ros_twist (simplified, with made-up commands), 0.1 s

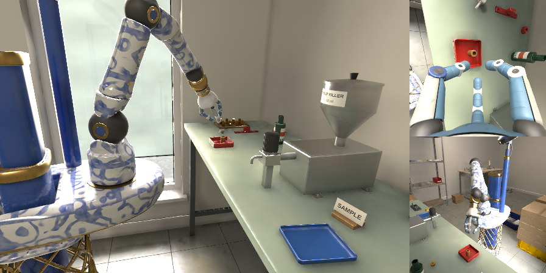R 533 192 146, 54 22 -81, 70 -66 29, 34, tips 0 -25 147, 22 12 147, -22 12 146. Base. Camera 16 -754 396, 42 86 -30, 90 -43 2

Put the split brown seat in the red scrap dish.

finished: true
